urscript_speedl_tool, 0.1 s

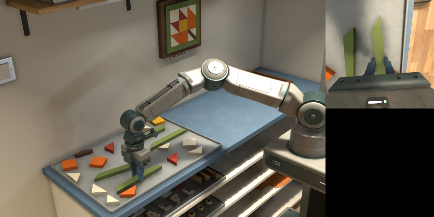R -133 888 1250, 0 100 0, 69 0 -73, 25. Base. Camera 918, -2 44 90, 100 5 0

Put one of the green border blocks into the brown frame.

speedl(in_tool([0.053, -0.010, -0.126, 0.00, 0.01, 0.09]), a=5)
rq_move(209)
set_base([0.000, 0.000, 0.00])
